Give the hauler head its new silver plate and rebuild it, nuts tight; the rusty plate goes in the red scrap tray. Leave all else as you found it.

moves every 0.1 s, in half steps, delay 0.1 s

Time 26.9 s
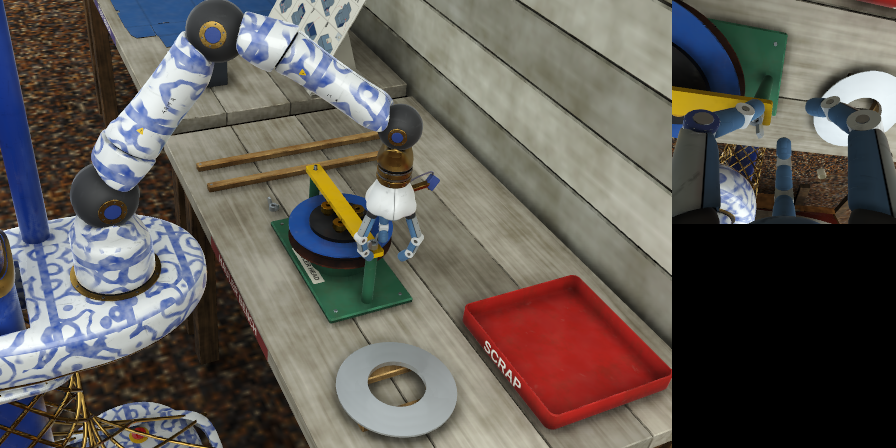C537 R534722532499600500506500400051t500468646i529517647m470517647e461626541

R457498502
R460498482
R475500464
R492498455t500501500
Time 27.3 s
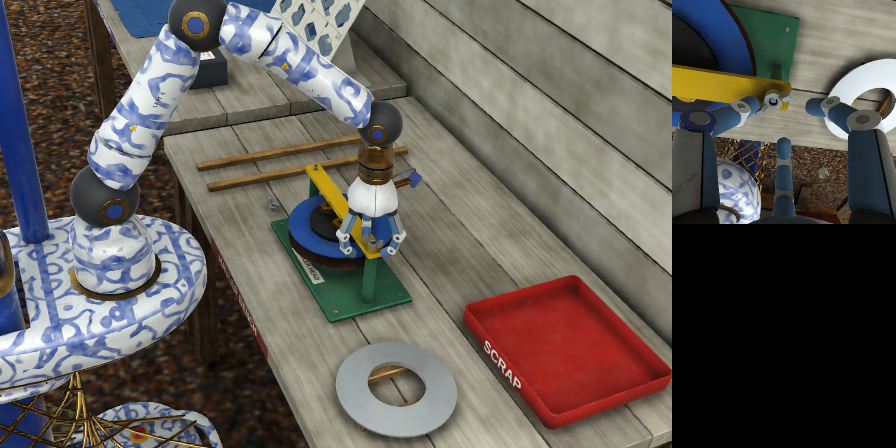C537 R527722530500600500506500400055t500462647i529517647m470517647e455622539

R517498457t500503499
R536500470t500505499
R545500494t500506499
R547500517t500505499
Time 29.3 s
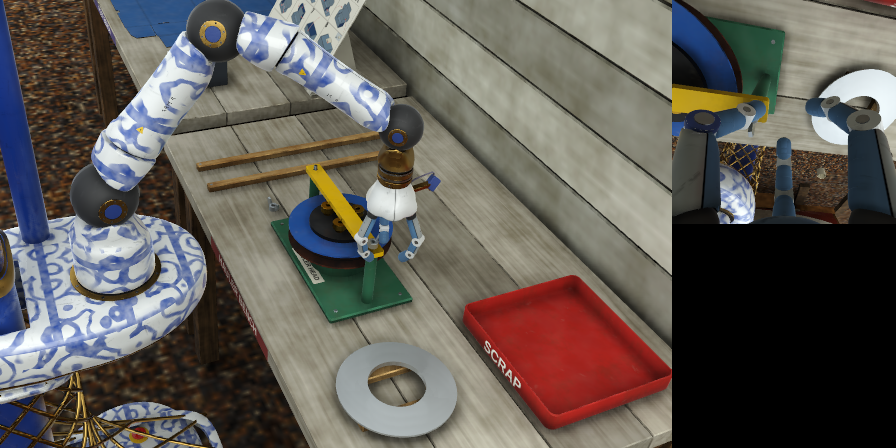C537 R536721530499600500506500400049t500470646i529517647m470517647e462627541

R457500513t500495501
R456500491t500495501
R468498470
R487498457
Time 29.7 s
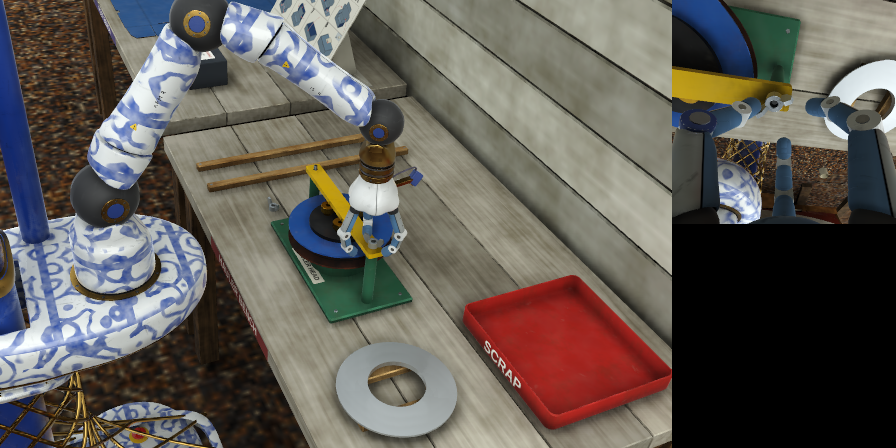C537 R528721532500600500506500400054t500464647i529517647m470517647e456623541

R509498456
R529498465t500504500
R543500487t500505499
R549500507t500506499
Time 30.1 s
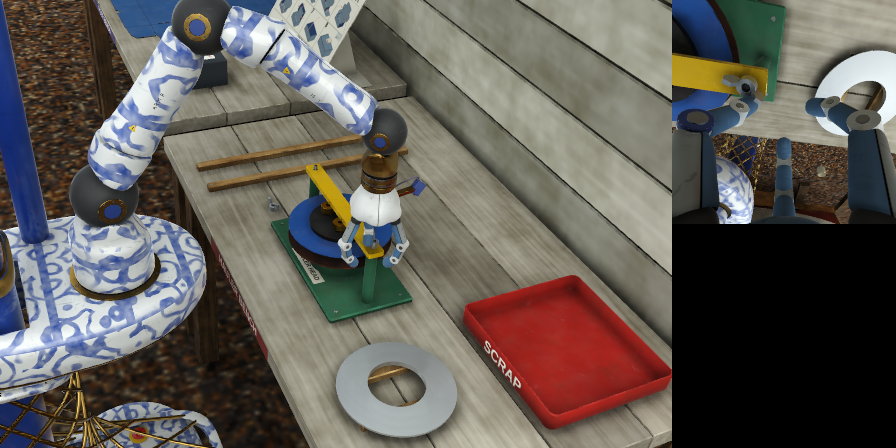C537 R530721524499600500506500400054t500463647i529517647m470517647e458623538

R537500530
R516500542
R491500544t500498501
R473500536t500496501
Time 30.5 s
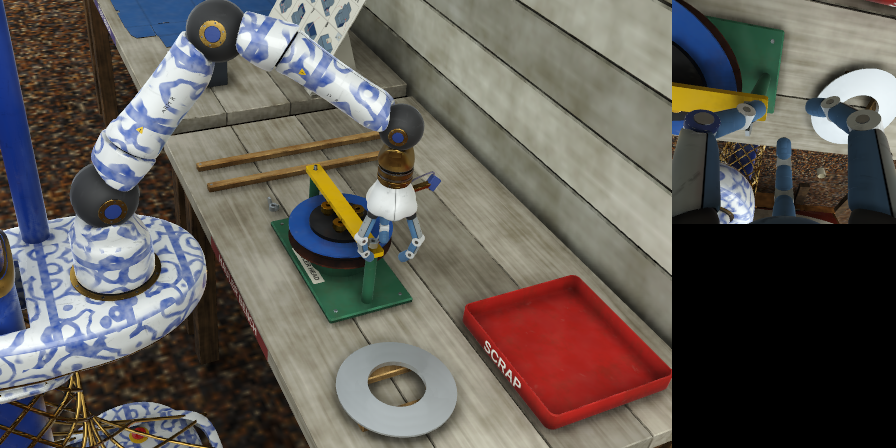C537 R535721531499600500506500400049t500471645i529517647m470517647e461626541

R459500518t500495502
R454500499t500494501
R465500484t500496501
R481498478
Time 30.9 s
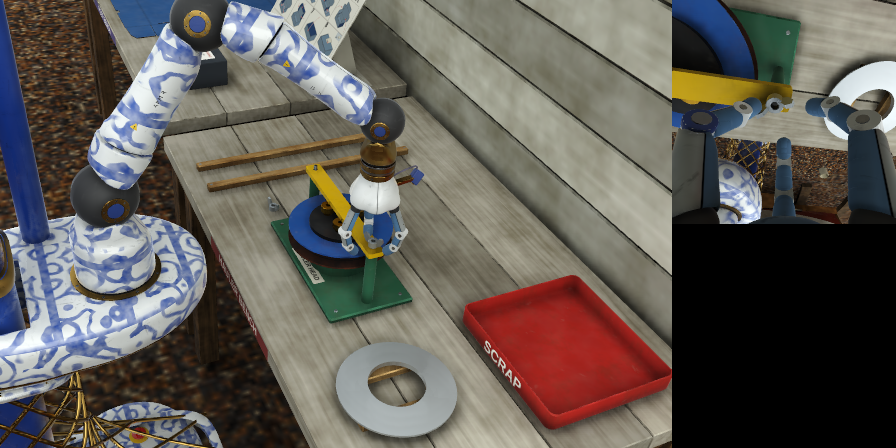C537 R528721532500600500506500400053t500464647i529517647m470517647e456623541

R492500483t500501500
R497500488t500502499
Rt500503499
R503500503t500504499
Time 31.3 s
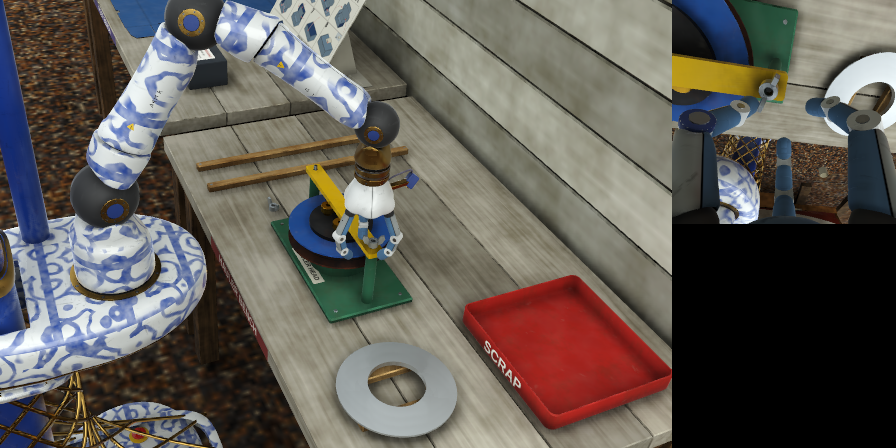C537 R526721529500600500506500400054t500462647i529517647m470517647e454621540

R514502533t500505499
R525506556
R522510543t500501500
R513510515
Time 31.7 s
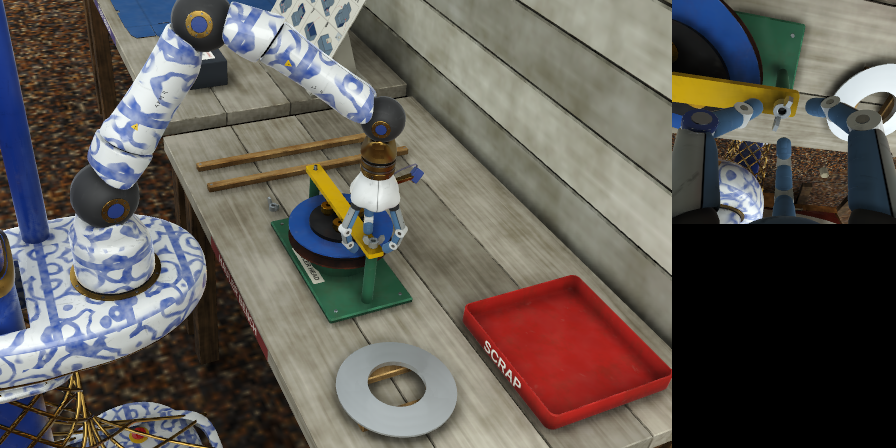C537 R530722537499600500506500400051t500467646i529517647m470517647e456623542

R504506500
R503502499
hold
hold
R500498500500498500500t500503500i498499500m503498500
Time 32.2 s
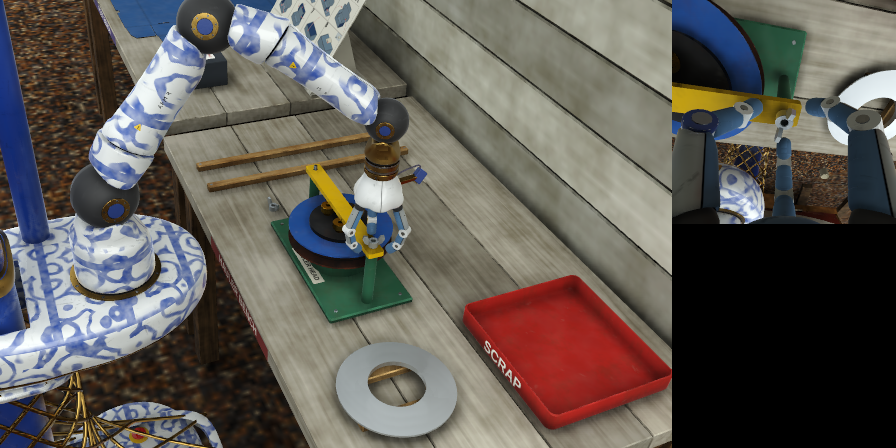C537 R531723537499600500506500400052t500466647i529517647m470517647e458625543

R500498500500496500500t500505500i496498500m505497500
Rt500505500i496498500m505497500
R500500500500498500500t500505500i496498500m505497499
R500500500500496500500t500505500i496498500m505497499
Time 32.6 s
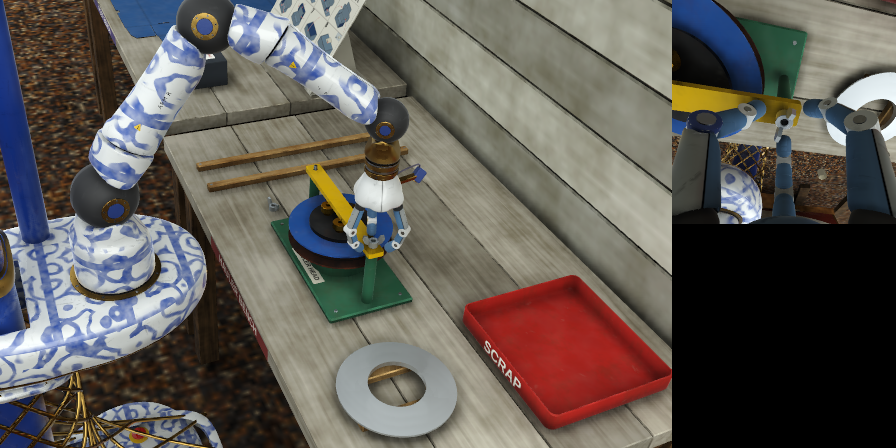C537 R531723537499600500508500400043t500471647i526515647m474515647e458624543

Rt500505500i496498500m505497500
R501500498500496500500t500505500i496497500m504498500
Rt500505500i496497500m504498500
R500500500500498500500t500505500i496497500m505498500
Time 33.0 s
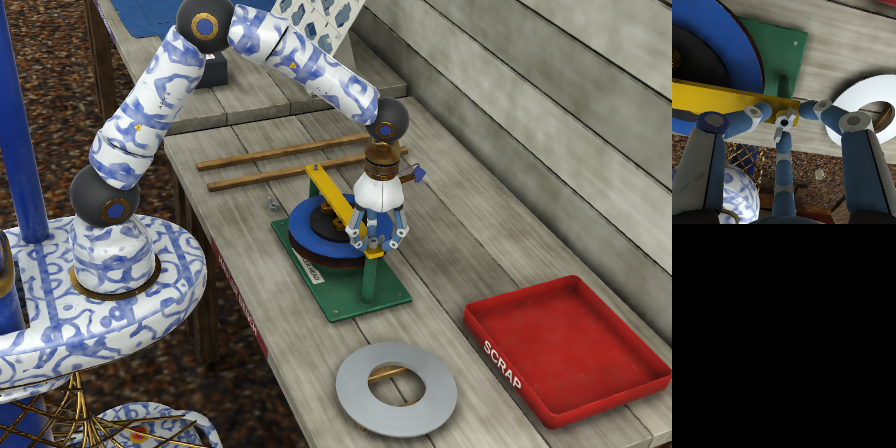C537 R531723537499600500510500401032t500477647i522513647m480511647e458625543

R500498500500496500500t500505500i496498500m504498500
Rt500505500i496498500m504497500
R500500500500496500500t500505500i495498500m504497500
Rt500500499i496498500m505497500
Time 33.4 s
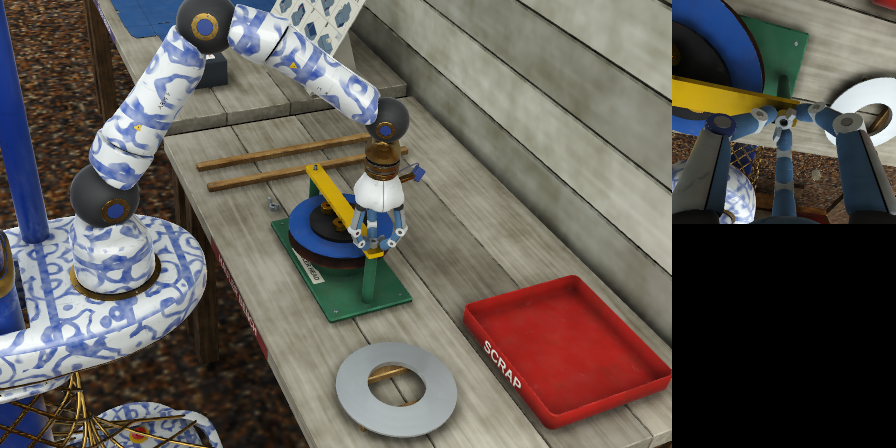C537 R531723537499600500513500401021t500483647i517510647m484509647e458624543

R500500500500490500500t500499500i495497500m503498500
R500500500500450500500i495497499m500499499
R500500500500406500500i495496499
R499500502500384500500i495495499
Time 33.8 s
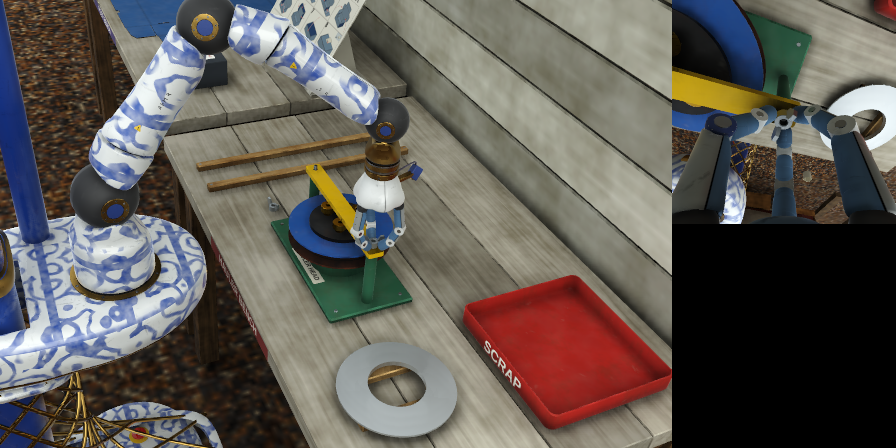C537 R531723537499600500528500404017t500482647i513510647m486508647e458624542

R499500502500382500500i495494499
R497498501499380502500i497495499
R497498501499380502500t500506498i494493496m506497498
R498500499502382501500t500510496i489490493m511494495
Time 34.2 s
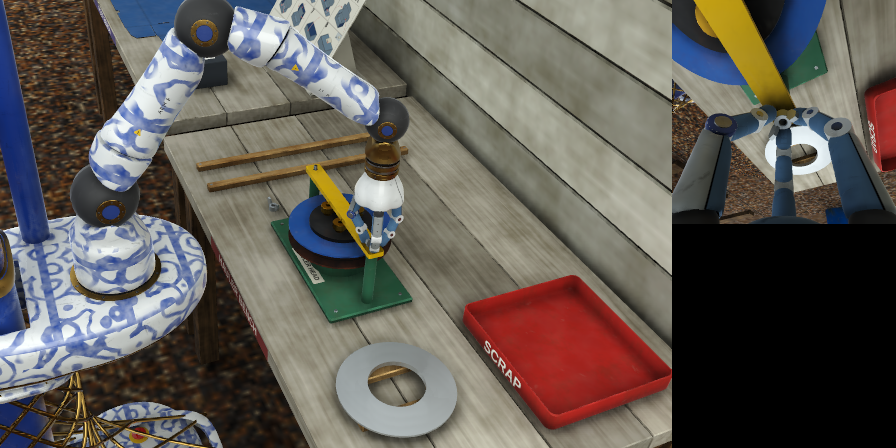C537 R531722537500600499595500469017t500482647i511510648m486508647e459623535

R498500499502382501500t500512494i485488489m514492492
R498500499500380500500
R498498499499380502500
R498498499499380502500i488487492
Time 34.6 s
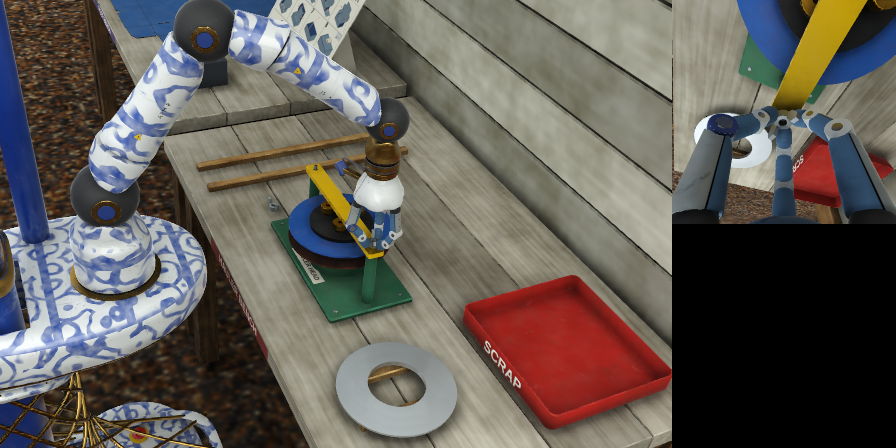C537 R531723537500600500590500543013t500484646i509510647m487507646e459623532

R498498499500380500500
R498498499500380500500
R499498497500382500500
R499498497500382500500
